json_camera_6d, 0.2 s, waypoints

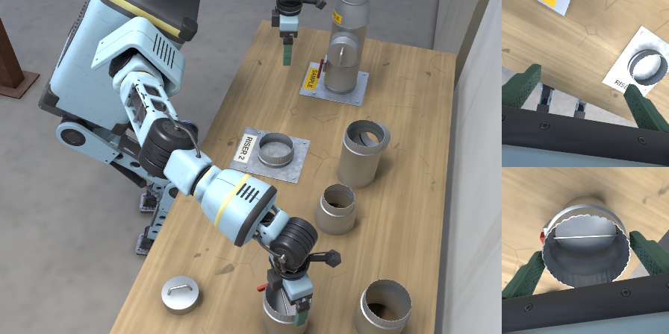R 79 275 1145, 0 66 75, 37 70 -61, 110. L 99 -333 1500, -1 65 76, -2 76 -65, 110. Base. Camera 1160, 1 -65 -76
{"right": {"position": [0.079, 0.275, 1.145], "rotation": [0.929, -0.277, 0.244, 0.369, 0.701, -0.610], "gripper": 0.110}, "left": {"position": [0.099, -0.333, 1.500], "rotation": [1.000, 0.021, -0.010, -0.023, 0.761, -0.649], "gripper": 0.110}, "base": [0.000, 0.000, 0.000]}

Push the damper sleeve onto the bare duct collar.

{"right": {"position": [0.079, 0.275, 1.145], "rotation": [0.929, -0.278, 0.243, 0.369, 0.701, -0.610], "gripper": 0.110}, "left": {"position": [0.099, -0.333, 1.500], "rotation": [1.000, 0.021, -0.010, -0.023, 0.761, -0.649], "gripper": 0.110}, "base": [0.000, 0.000, 0.000]}
